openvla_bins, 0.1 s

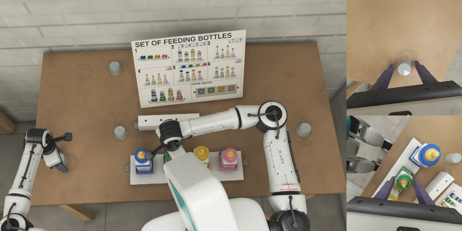R -4 148 1374, 1 38 92, -51 -79 34, 66. L -433 171 1480, 2 39 92, 44 83 -35, 75. Base. Camera 1446, -1 -38 -93

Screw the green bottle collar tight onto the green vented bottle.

128 128 128 127 115 98 131 128 128 128 128 128 128 149 128 128 128
